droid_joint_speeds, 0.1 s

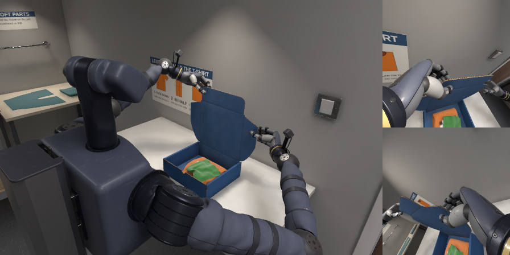R joints 55 43 -52 87 124 -20 32, 665 -94 1073, 5 100 0, 100 -5 0, 20, tips 16 29 124, 21 64 125, 4 64 125, -13 65 122, -28 66 109. L joints 82 41 -48 71 98 -65 40, 679 182 1181, -4 -82 -57, -100 5 0, 16, tips 15 -32 124, 21 -62 125, 4 -64 125, -12 -64 122, -28 -66 109. Torso joints 647. Base. Camera -213 -516 1549, 67 59 -44, 67 -75 1

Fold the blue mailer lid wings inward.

[0.03, 0.02, -0.03, 0.03, -0.02, 0.03, 0.05, 0.87, -0.010, -0.019, 0.020, 0.000, -0.002, 0.010, 0.000, -0.012, 0.010, 0.000, -0.039, 0.000, -0.001, -0.038, 0.000, 0.00, 0.00, 0.00, -0.01, 0.00, 0.00, 0.00, 0.89, -0.010, 0.118, 0.032, 0.000, -0.073, 0.021, -0.010, -0.034, 0.011, 0.000, 0.039, 0.000, -0.001, 0.038, 0.000, 0.000, 0.000, 0.000, 0.00]
